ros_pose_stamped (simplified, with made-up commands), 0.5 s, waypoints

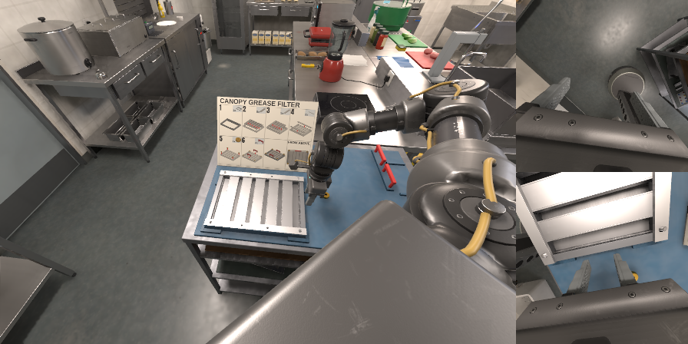R 360 -443 89, 5 6 -100, 75 -66 0, 42. L 418 475 325, 0 0 -100, 0 -100 0, 110. Base. Head -35 48. Camera 115 -45 699, 55 -38 -74, -57 -82 0
right_pose: {position: {x: 0.3604, y: -0.4425, z: 0.0893}, orientation: {x: -0.909, y: -0.414, z: -0.034, w: 0.015}}
right_gripper: {position: 0.0423}
left_pose: {position: {x: 0.4175, y: 0.4751, z: 0.3254}, orientation: {x: 1.000, y: -0.002, z: 0.000, w: 0.000}}
left_gripper: {position: 0.1100}
base: {forward: 0.0000, left: 0.0000, turn_left: 0.000}
head: {pan: -0.611, tilt: 0.837}

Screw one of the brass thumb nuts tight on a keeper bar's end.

right_pose: {position: {x: 0.3516, y: -0.5420, z: 0.0785}, orientation: {x: -0.910, y: -0.415, z: -0.001, w: 0.003}}
left_pose: {position: {x: 0.4177, y: 0.4752, z: 0.3255}, orientation: {x: 1.000, y: -0.002, z: 0.001, w: 0.000}}
base: {forward: 0.0000, left: -0.0001, turn_left: -0.001}
